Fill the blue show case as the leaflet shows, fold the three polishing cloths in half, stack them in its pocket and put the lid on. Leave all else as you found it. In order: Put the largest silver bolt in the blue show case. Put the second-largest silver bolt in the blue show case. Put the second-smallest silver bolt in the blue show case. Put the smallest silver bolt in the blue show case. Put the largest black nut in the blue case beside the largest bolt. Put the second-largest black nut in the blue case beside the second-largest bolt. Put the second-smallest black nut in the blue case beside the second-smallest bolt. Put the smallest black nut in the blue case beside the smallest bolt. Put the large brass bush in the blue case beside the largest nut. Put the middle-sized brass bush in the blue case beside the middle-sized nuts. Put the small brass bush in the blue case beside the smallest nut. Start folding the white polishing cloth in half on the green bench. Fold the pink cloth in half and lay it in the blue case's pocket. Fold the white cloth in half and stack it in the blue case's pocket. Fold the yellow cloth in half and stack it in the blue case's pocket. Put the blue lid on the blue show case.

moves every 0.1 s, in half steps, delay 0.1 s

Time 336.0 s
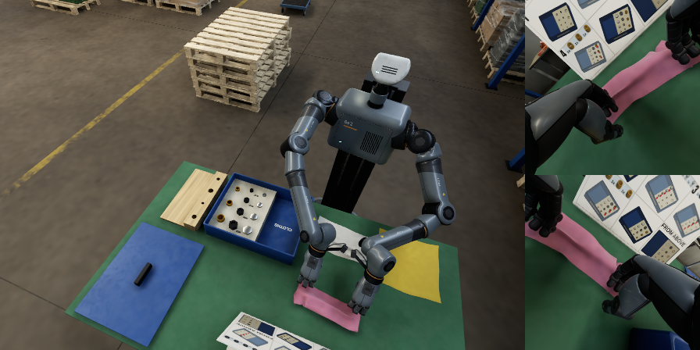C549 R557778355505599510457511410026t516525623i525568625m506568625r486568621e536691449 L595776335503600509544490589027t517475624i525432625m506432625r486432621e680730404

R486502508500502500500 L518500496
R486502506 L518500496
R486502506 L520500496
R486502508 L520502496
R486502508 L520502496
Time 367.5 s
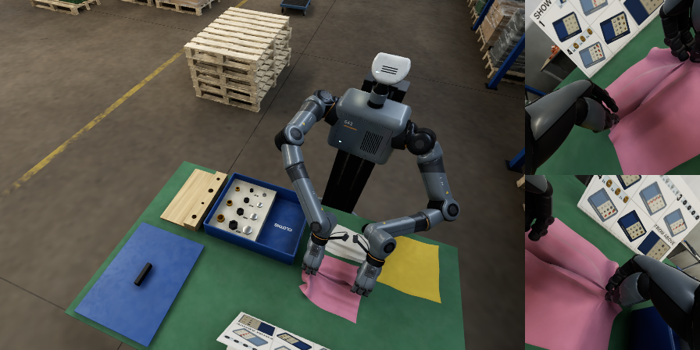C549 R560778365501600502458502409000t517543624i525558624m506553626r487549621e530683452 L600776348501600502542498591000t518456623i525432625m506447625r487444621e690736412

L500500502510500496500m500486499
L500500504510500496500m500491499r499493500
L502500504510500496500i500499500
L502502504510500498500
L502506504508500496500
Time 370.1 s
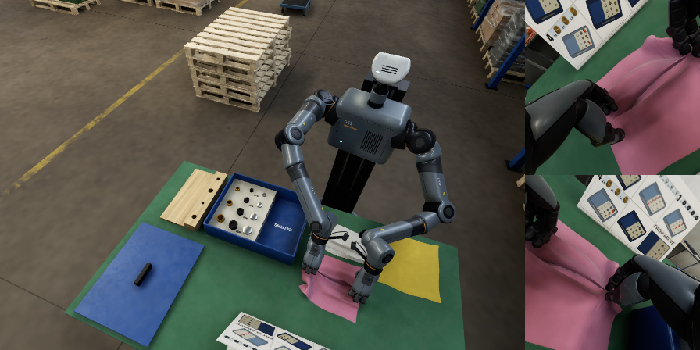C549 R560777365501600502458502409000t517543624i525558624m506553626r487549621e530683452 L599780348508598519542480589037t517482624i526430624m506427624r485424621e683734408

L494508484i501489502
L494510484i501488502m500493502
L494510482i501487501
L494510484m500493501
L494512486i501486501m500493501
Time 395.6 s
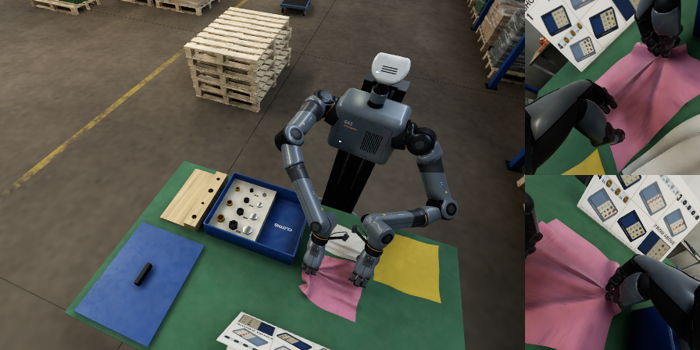C549 R560778365501600502458502409000t517543624i525558624m506553626r487549621e530683452 L601776360504599510543490590043t516483624i526423625m506423625r485423621e691739415

L484500462492500504500
L486500464492500504500
L488506468492500504500
L490510474
L492514484496500502500
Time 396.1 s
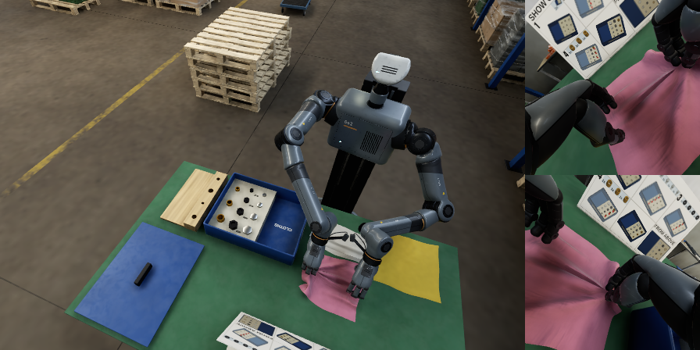C549 R560778365501600502458502409000t517543624i525558624m506553626r487549621e530683452 L596776349500600503543497590043t516483624i526423625m506423625r485423621e686738413

L496518494
L500518498
L500514500
L500510500
L500504500
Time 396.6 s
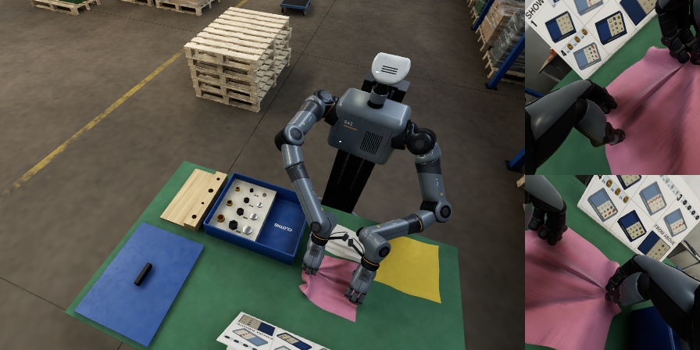C549 R560778365501600502458502409000t517543624i525558624m506553626r487549621e530683452 L595781346500600501543499590043t516483624i526423625m506423625r485423621e685739413

hold
hold
L500502500
L500504500
hold
L500506502500500500500
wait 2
L500508500
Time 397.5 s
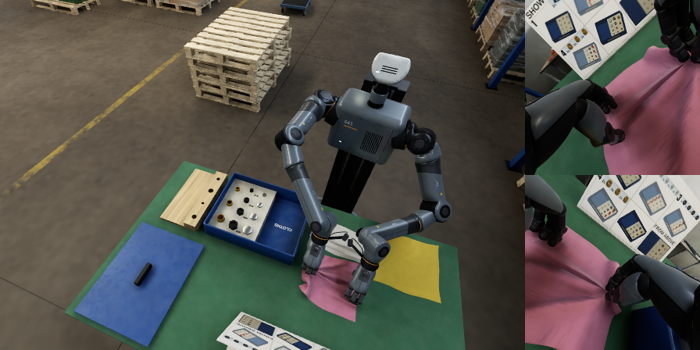C549 R560778365501600502458502409000t517543624i525558624m506553626r487549621e530683452 L595781346499600500543500590043t516483624i526424624m506424624r485423621e685740413

Lm500499500
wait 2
Lt501494499i500504500m500504500r500505500
Lt501494500
Li500504500m500504500r500505500
Lt500496500i500505500m500505500r500505500
Lt500495500m500504500
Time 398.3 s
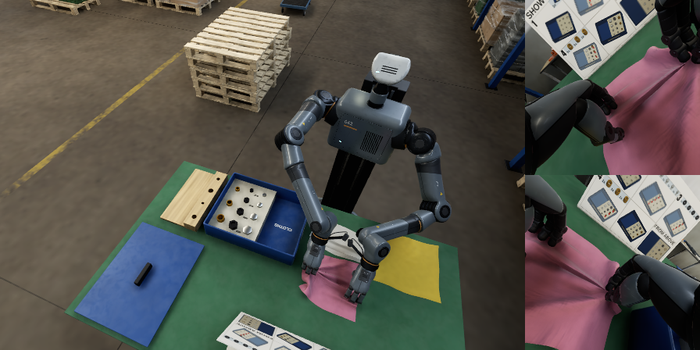C549 R560778365501600502458502409000t517543624i525558624m506553626r487549621e530683452 L595781346499600500543500590037t517480624i526425625m506428624r485429621e685740413

Lt500494500i500501500m500504500
Lt500495499i500504499m500501500r500502500
Lt501486497i499509498m500503499r500503500
Lt502479494i499514497m500505498
Lt502480495i499513498
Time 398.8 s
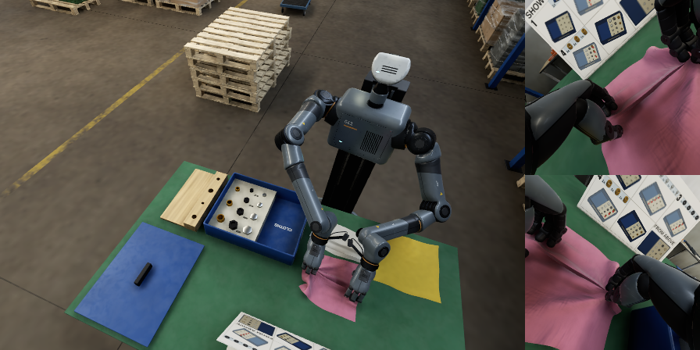C549 R560777365501600502458502409000t517543624i525558624m506553626r487549621e530683452 L595781346499600500543500590024t517471623i526429624m506433624r486434621e685740413

L502506502i499510498m500504499r500502500
Lt499515504i500499502m500497502r500497500
Li500496502r500497500
Li500495502
hold
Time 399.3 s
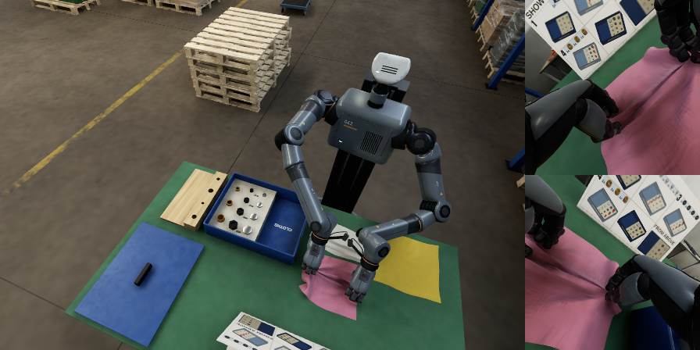C549 R560777365501600502458502409000t517543624i525558624m506553626r487549621e530683452 L595781346499600500543500590021t517471623i525435624m506434624r486433621e685740413

Li500496501m500498500
L500502498500500500500
Li500495501
hold
hold
Li500495501m500501500
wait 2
L500504498i500495501
L500506498
Li501494501
L500506500500500500500
hold
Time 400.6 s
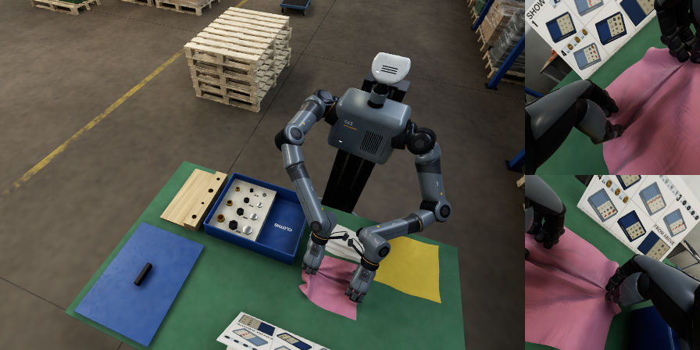C549 R560777365501600502458502409000t517543624i525558624m506553626r487549621e530683452 L595781346498600500543501590025t517474623i525433625m506433624r486432621e685740414

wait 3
Lt500497500i500502500m500503500r500504500
Lt500496500i500504500m500504500r500505500
Lt500496500i500505500m500504500r500505500
Lt500496500i500505500m500505500r500505500
Lt500496500i499506500m500504500r500505500
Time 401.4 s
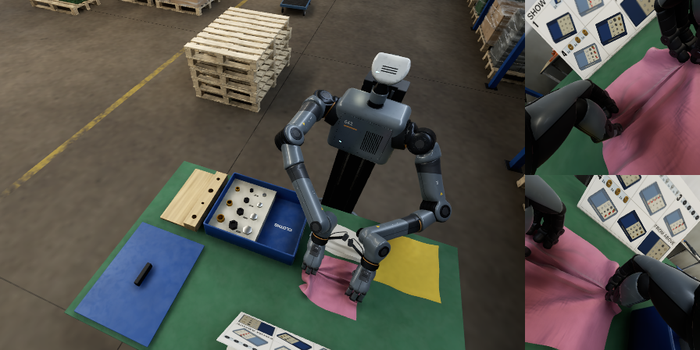C549 R560778365501600502458502409000t517543624i525558624m506553626r487549621e530683452 L595781346498600500543501590019t517471623i525435625m506436624r486437621e685740414

L500508502t500496500i499507499m500505500r500505500
Lt500496500i500502499m500505500r500505500
Lt500496500i500501499m500505500r500505500
Lt500496500m500505500r500505500
L502506502t500496500m500505500r500505500
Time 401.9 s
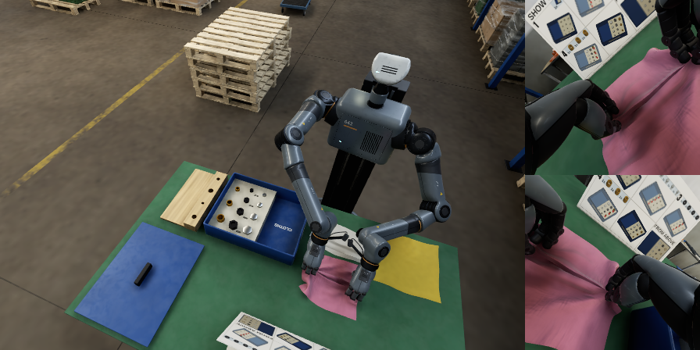C549 R560778365501600502458502409000t517543624i525558624m506553626r487549621e530683452 L595781346498600499543502590009t517465623i525437625m506444625r487445621e685740414

Lt500495500m500505500r500505500
Lt500495500m500505500r500505500
Lt500495500m500501500
L502508504t500494500
Lt500493499
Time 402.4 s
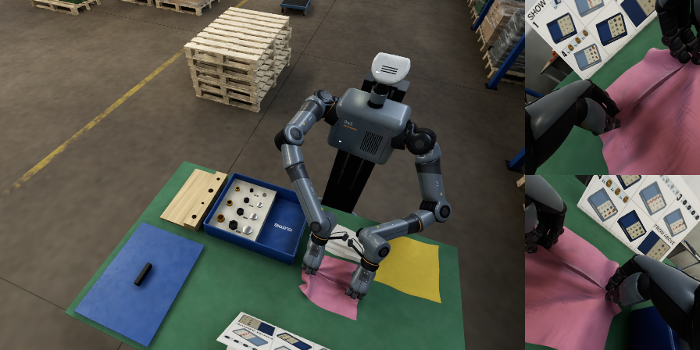C549 R559778365501600502458502409000t517543624i525558624m506553626r487549621e530683452 L595781346498600499543501590002t517461624i525438625m506448625r487452621e685740414

Lt500495498i500502500m500504499r500498500
L500506500t501491497i500505499m500506498
Lt501488495i499507498m500507497
hold
L502508502
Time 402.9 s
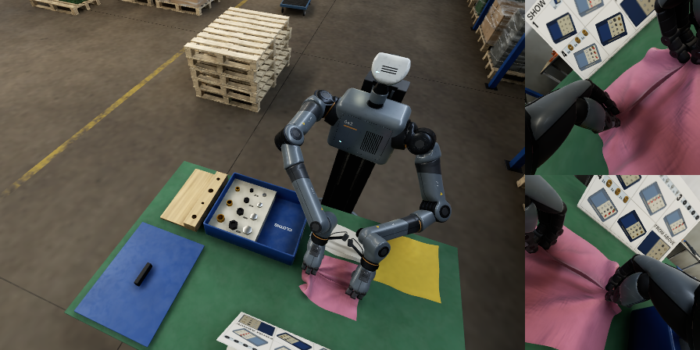C549 R560778365501600502458502409000t517543624i525558624m506553626r487549621e530683452 L595781346498600500543501590000t517459624i525441624m506447625r487450621e685740414

hold
L502506502i500503499
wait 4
L500508502
hold
hold
hold
L502506502
hold
hold
hold
L500508502
hold
hold
hold
L500502500
L500504502m500506498
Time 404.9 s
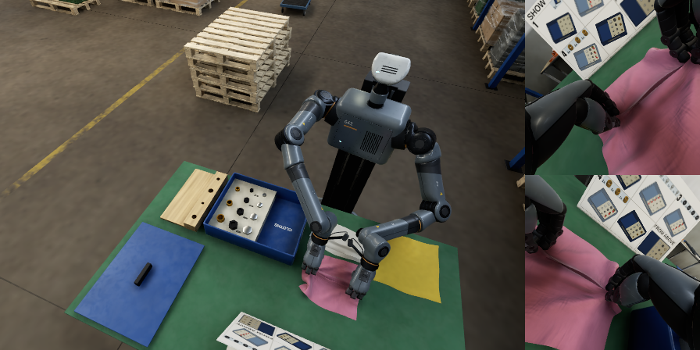C549 R560778365501600502458502409000t517543624i525558624m506553626r487549621e530683452 L595781346498600499543501590000t517459624i525442624m506447625r487450621e685740414

hold
L502502502
hold
L500502500
L500500500
L500498502
L500494502
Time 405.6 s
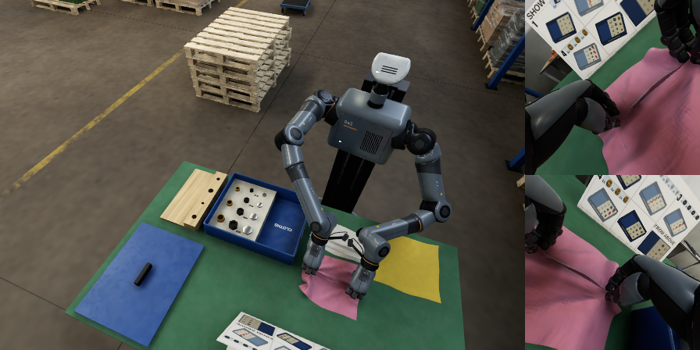C549 R560778365501600502458502409000t517543624i525558624m506553626r487549621e530683452 L595781346498600500543501590000t517459624i525442624m506447625r487450621e685740414

L500492500
L500492500
L500490502
L500490502
L500490500
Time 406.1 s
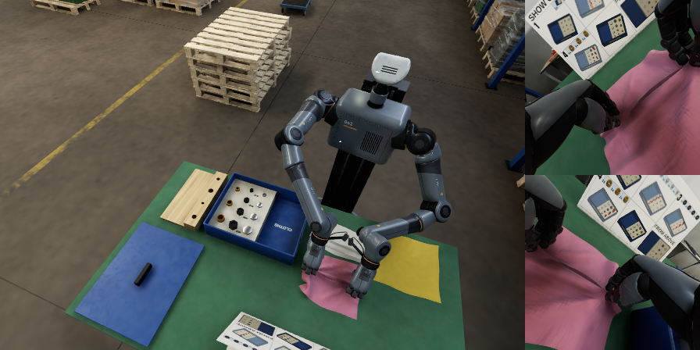C549 R560778365501600502458502409000t517543624i525558624m506553626r487549621e530683452 L595779347499600500543501590000t517459624i525442624m506447625r487450621e685740413

L500490500
L500490502
L500492502
L500494500
hold
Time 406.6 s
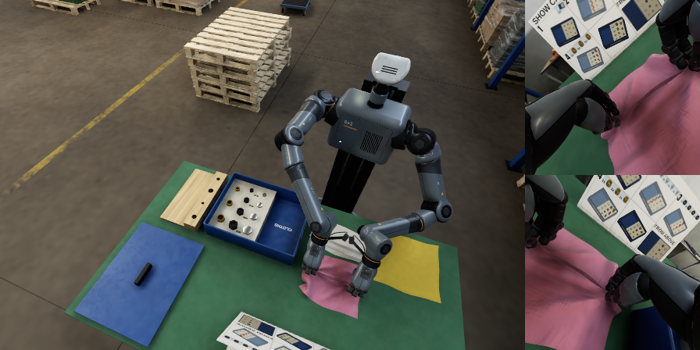C549 R560778365501600502458502409000t517543624i525558624m506553626r487549621e530683452 L595777347498600500543501590000t517459624i525442624m506447625r487450621e686739413

hold
L500500502
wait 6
R500496500 L500496500
R500492502 L502490500
R498486502 L502486500
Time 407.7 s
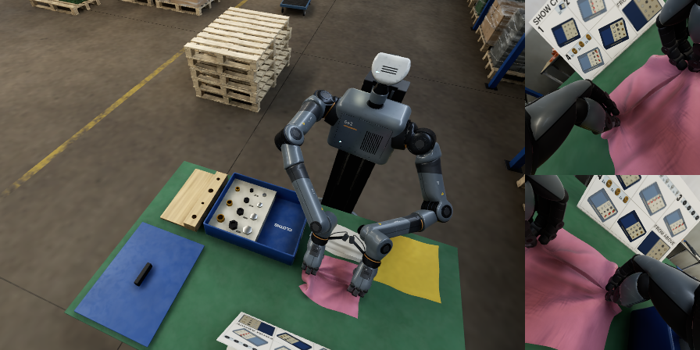C549 R560777365501600502458502409000t517543624i525558624m506553626r487549621e530683452 L595776347498600500543501590000t517459624i525442624m506447626r487450621e686739413

R498484502 L502484502
R500482502 L502482500
R500480502 L502480500
R500478502 L500476500
R500476502498500500500 L500474502
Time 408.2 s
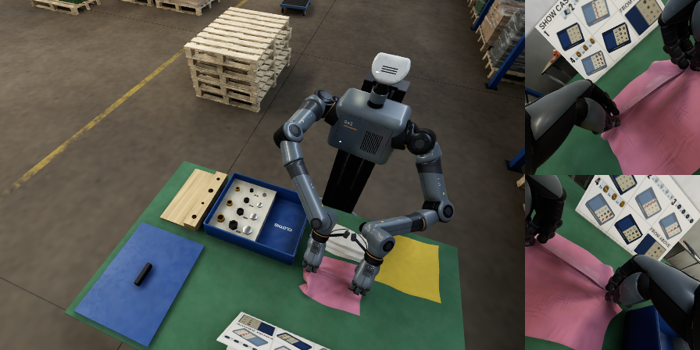C549 R559772365501600502458502409000t517543624i525558624m506553626r487549621e529680453 L596771347498600500543501590000t517459624i525442624m506447626r487450621e686738412

R500474502 L502474502500500498500
R500474502 L500474502
R502476502 L500474502
R500474500 L500476500
R500474500 L500476500
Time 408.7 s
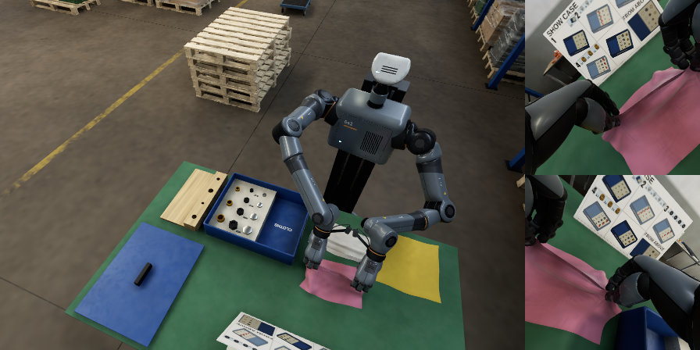C549 R560765366501600501458501409000t517543624i525558624m506553626r487549621e527676455 L596764347499600500543501590000t517459624i525442624m506447626r487450621e686736410

R500478502500502502500 L500476502
R500480502 L500478502
R500482502 L502482502
R500486500 L500484500
R500488500 L500488500
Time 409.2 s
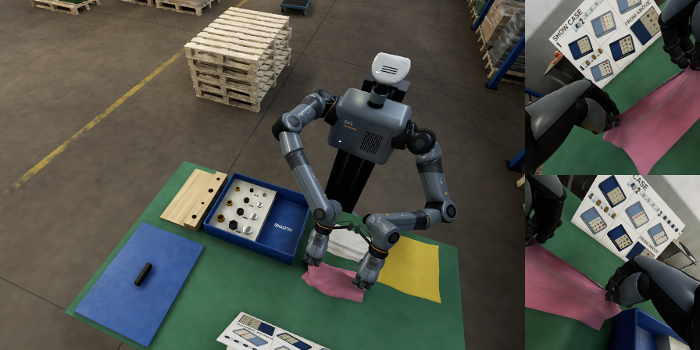C549 R560760366500600501457501410000t517543624i525558624m506553626r487549621e527672456 L596758348499600500543500590000t517459624i525442624m506447626r487450621e686735409

L500494500
hold
hold
hold
hold
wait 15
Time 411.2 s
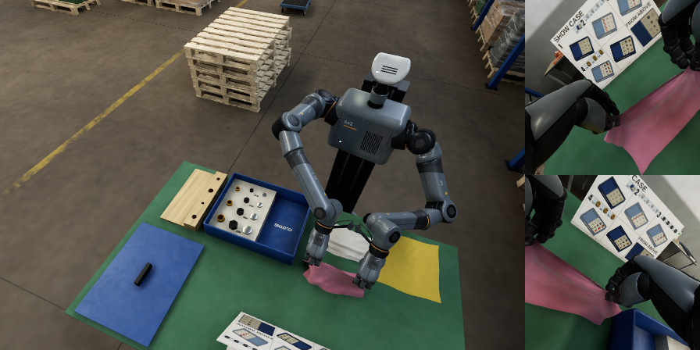C549 R560759366500600501457501410000t517543624i525558624m506553626r487549621e527671456 L596757348499600500543500590000t517459624i525442624m506447626r487450621e686734409

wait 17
R500498496 L498496496
R498494492 L496494492
R496494488 L496494488
R494494486 L494494486
R494494484 L492492484
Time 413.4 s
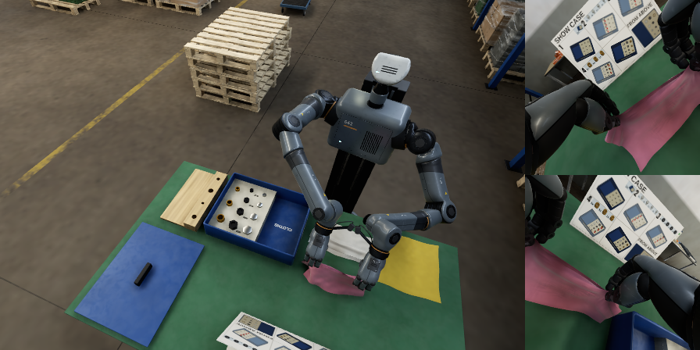C549 R559758364500600501457501410000t517543624i525558624m506553626r487549621e527672456 L595756346499600500543500590000t517459624i525442624m506447626r487450621e684734408

R494494480498500500500 L492494482
R494498478 L492498478
R492502478 L492504478
R492508480 L492510480
R494516482 L494514482498500500500
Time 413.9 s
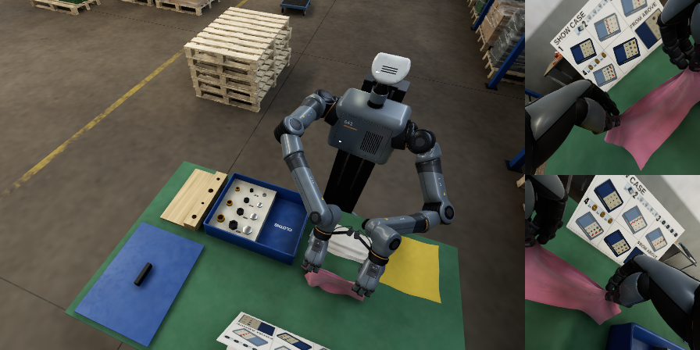C549 R557757358500600500457500410000t517543624i525558624m506553626r487549621e529674454 L593756340499600500543500590000t517459624i525442624m506447626r487450621e681732405

R496520490 L496518490
R498522496 L498524496
R500524500 L500526500e504502502
R500524502 L502524504
R502524504 L502522506
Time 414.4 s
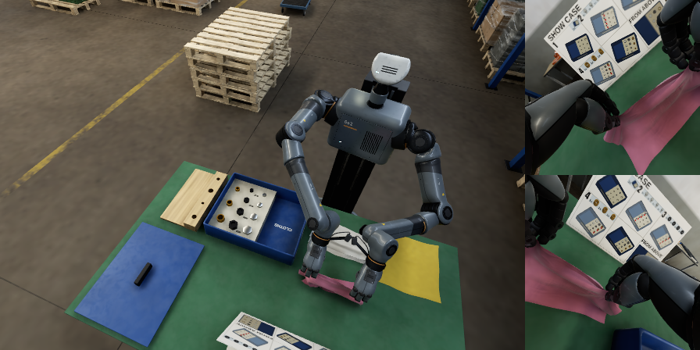C549 R556763356501600500457500410000t517543624i525558624m506553626r487549621e531679452 L592762338499600499543501590000t517459624i525442624m506447626r487450621e680733405

R502524508 L502524508
R504524510 L502524508
R504522510 L504524510
R504522510 L504522510
R504524510 L504522510
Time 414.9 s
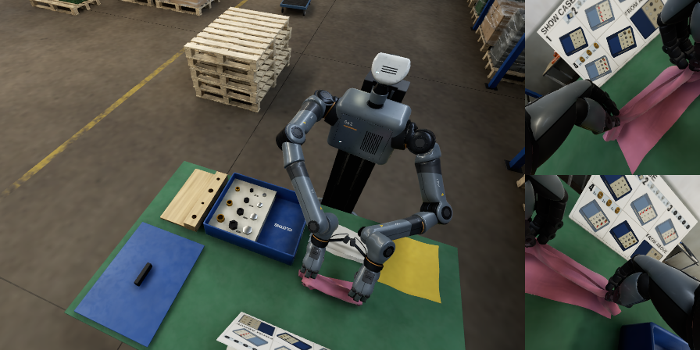C549 R557770358500600500457500410000t517543624i525558624m506553626r487549621e531681452 L593768340499600499543501590000t517459624i525442624m506447626r487450621e681735408

R502522508 L502522510
R502520508 L502518508
R502516508 L504516508
R502514506 L504514506
R502510504 L502512504
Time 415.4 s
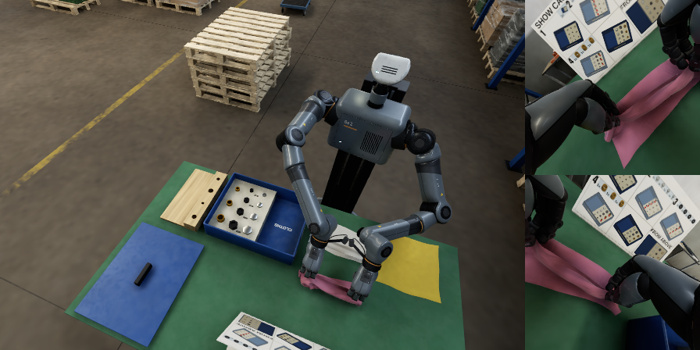C549 R558776360500600500457500410000t517543624i525558624m506553626r487549621e531683452 L594774342499600499543501590000t517459624i525442624m506447626r487450621e683737410

R502508504 L500508504
L500504502
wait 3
R500500500
hold
hold
L500502498
L498502496
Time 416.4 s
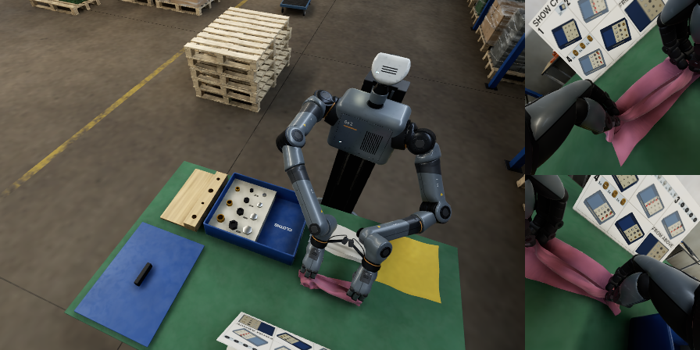C549 R558777361500600500457500410000t517543624i525558624m506553626r487549621e532684452 L594775343499600499543501590000t517458624i525442624m506447626r487450621e683738411

L496504494
L494506490
R500500500500498498500 L492508488
L490508488
R500500502500500500500 L492508488
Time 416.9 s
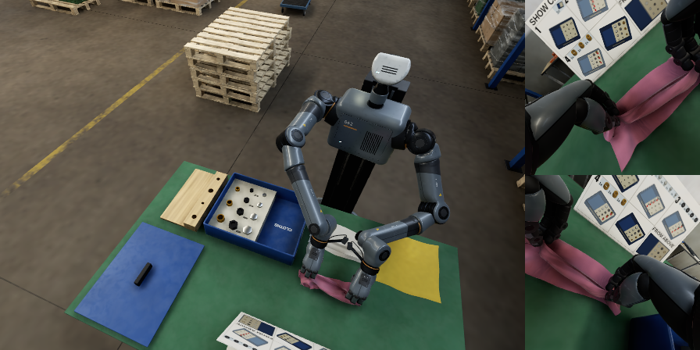C549 R558777361501600500457501410000t517543624i525558624m506553626r487549621e531684452 L592777340499600499543501590000t517458624i525442624m506447626r487450621e681738410

L494504492
L498502496
L500500498
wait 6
Lt500490497m500506498r500499500
Lt500497499i500501500m500500499r500495500
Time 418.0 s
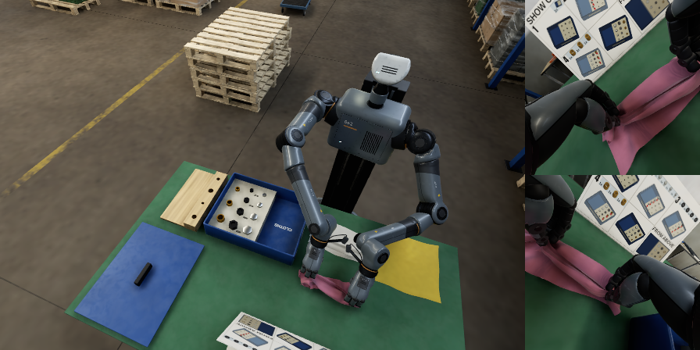C549 R558777361501600500457500410000t517543624i525558624m506553626r487549621e531684452 L591778339499600499543501590000t517458624i525442624m506447626r487450621e679738409

Lt499506500i500497501m500494499r499489500
Lt499510500i500496501m500491499r499489500
Lt499510500m500492499
Lt500506500m500496500
hold
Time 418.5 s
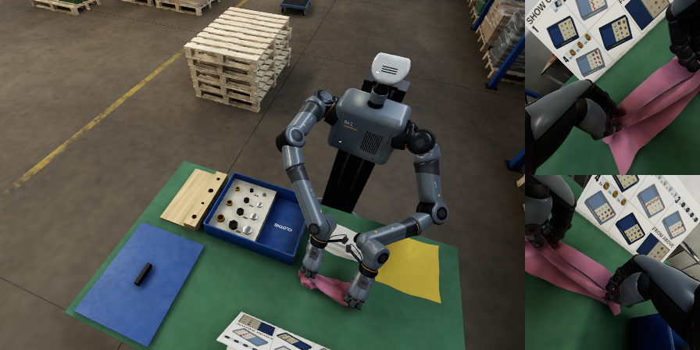C549 R558777361501600500457500410000t517543624i525558624m506553626r487549621e531684452 L591778339499600499543501590013t516467624i525438625m506438624r486438621e679738409

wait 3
L500498500
L500494500
L500488500
L500484502
L500482502
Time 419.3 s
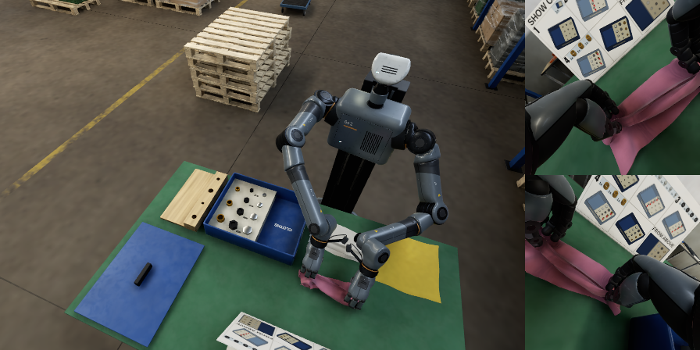C549 R558777361501600500457500410000t517543624i525558624m506553626r487549621e531684452 L591777338499600499543501590015t517469624i525438625m506437625r486438621e679738409

L502480504502500500500
L506480510504500498500
L512486516506500496500
L516492522508500496500
L518498526510500496500
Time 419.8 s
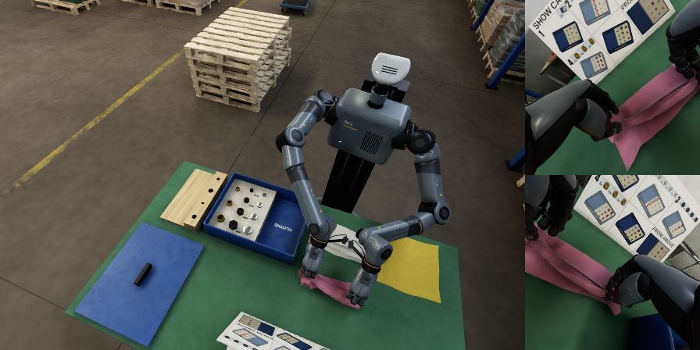C549 R558777361501600500457500410000t517543624i525558624m506553626r487549621e531684452 L593772341501600502543498590015t517469624i525438625m506438625r486438621e680736408

L518500526510500496500
L516500526510500496500
L516502526510500496500
L518502524510500494500e514494500
L516504522510500494500
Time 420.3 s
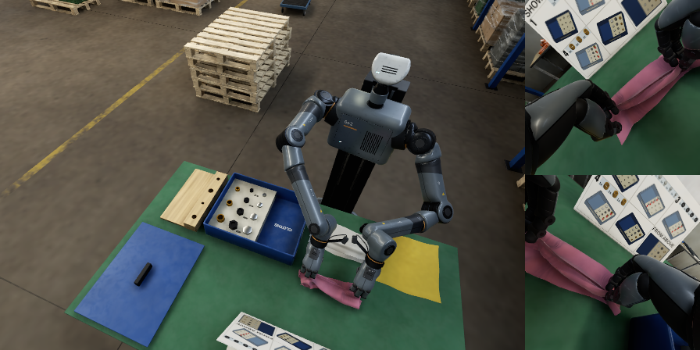C549 R558777361501600500457500410000t517543624i525558624m506553626r487549621e531684452 L598772348504599511543488589015t517469624i525438625m506438625r486438621e684737410

L514512520508500496500
L510520516508500498500
L506524508
L502522502502500498500
L500520500
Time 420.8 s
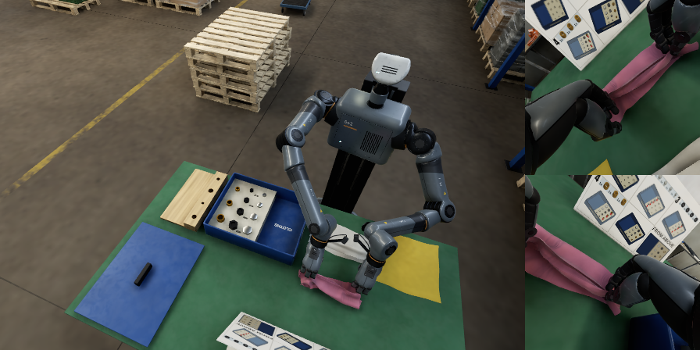C549 R558777361501600500457500410000t517543624i525558624m506553626r487549621e531684452 L601776353507598518543481588015t517469624i525438625m506438625r486438621e686737411

L498516500
L500512500
L500508500
hold
hold
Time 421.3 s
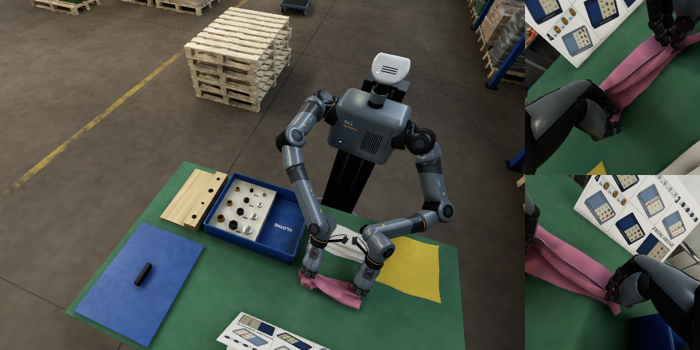C549 R558777361501600500457500410000t517543624i525558624m506553626r487549621e531684452 L601780353508598518542480588015t517469624i525438625m506438625r486438621e686738412

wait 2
L500502500
L502504502
L502506502
L502506502502500500500
hold
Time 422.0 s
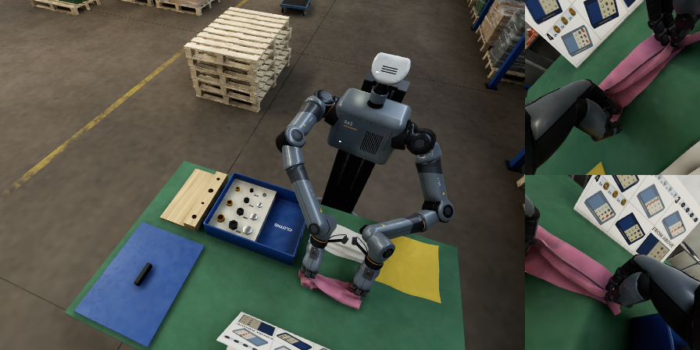C549 R558777361501600500457500410000t517543624i525558624m506553626r487549621e531684452 L601780353508598518543481588015t517469624i525438625m506438625r486438621e686738412

L502508504
L502508506
L504506510
L504506512
L506506516i500502499
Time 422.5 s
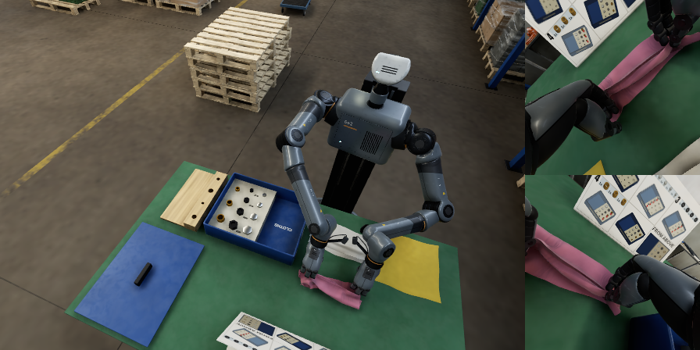C549 R558777361501600500457500410000t517543624i525558624m506553626r487549621e531684452 L601780354507598518542481588016t517469624i525436625m506438625r486438621e686738412

L506506518
L506506518i500503499
L508504520
L508502522
L508502522i500502500
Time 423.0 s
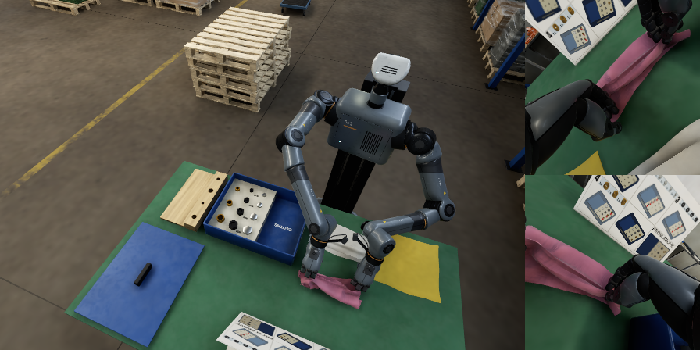C549 R558777361501600500457500410000t517543624i525558624m506553626r487549621e531684452 L603780358508598518542480588015t517469624i525438624m506438625r486438621e689739414

L508502520
L508502520m500501500
L508502522
L508502522
L508502520
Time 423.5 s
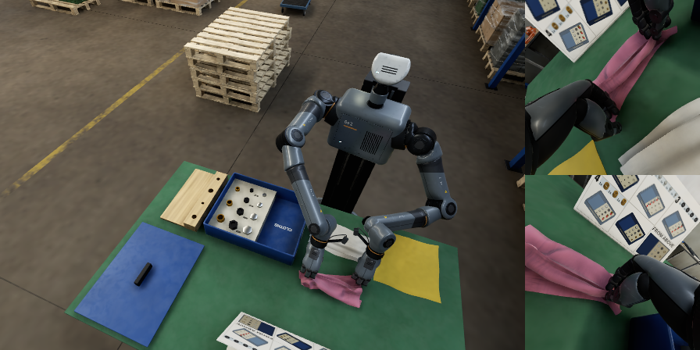C549 R558777361501600500457500410000t517543624i525558624m506553626r487549621e531684452 L605781364508598519543480588014t517469624i525439624m506438625r486438621e692740417

L508502520i500499500
L508502520
L506502520m500501499
L506502520
L508502522m500499500
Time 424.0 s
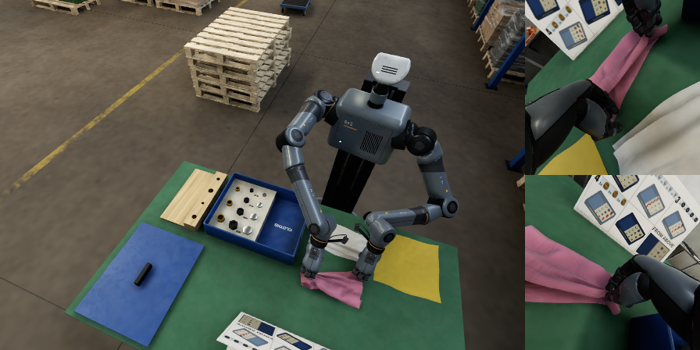C549 R558777361501600500457500410000t517543624i525558624m506553626r487549621e531684452 L607780369508598518542480588015t517469624i525437625m506439624r486438621e695740420

L508502520m500499501
L506502520i500502500
L506502518
L506502518
L506502516
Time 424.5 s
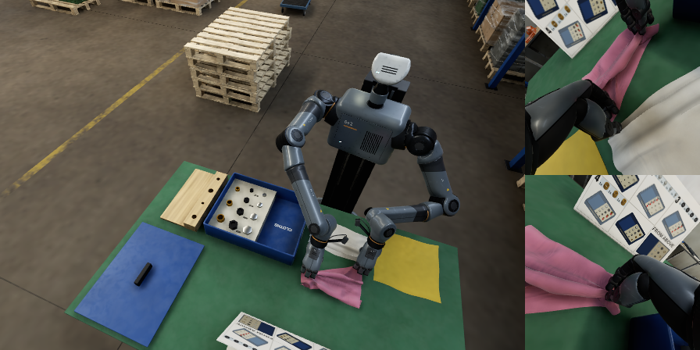C549 R558777361501600500457500410000t517543624i525558624m506553626r487549621e531684452 L608780374508598519542480588015t517469624i525437625m506438625r486438621e698741422

L506502514i500502499
L504502510
L504502508
L502502506
Li500499500
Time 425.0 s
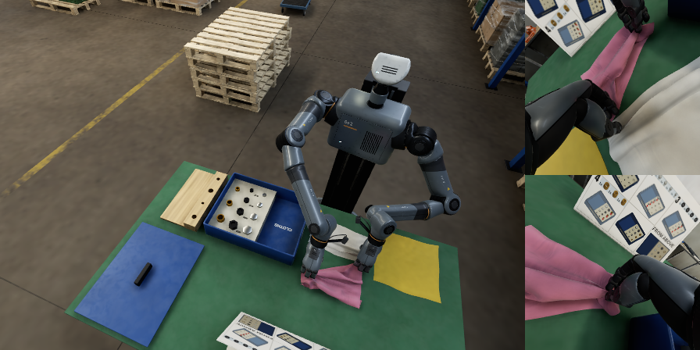C549 R558777361501600500457500410000t517543624i525558624m506553626r487549621e531684452 L610781377508598519542480588014t517469624i525439624m506438625r486438621e700741424

hold
L500502502i500499501
Lm500501499
hold
Li500499500
L500498500t500505500i501494500m500495500r500495500
L500492500t500510500i501486500m500489501r499490500
L500484498t500513500i502481499m500486500r499487500
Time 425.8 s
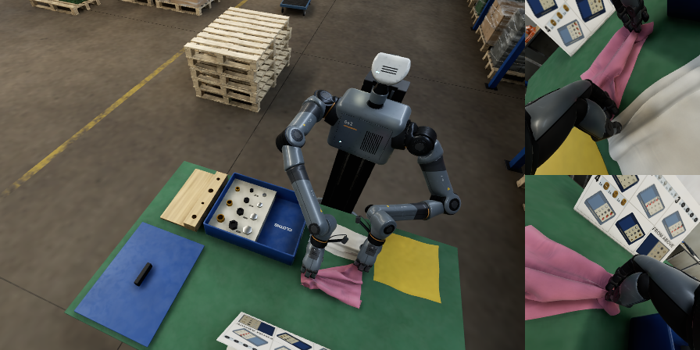C549 R558777361501600500457500410000t517543624i525558624m506553626r487549621e531684452 L610781377508598519542479588016t517470624i525438624m506437624r486437621e700741424

L498478498i501489500m500490500
L496476494i500497500
L494474488i500502500r500498500
L490478480498500500500i500502500
L486488468
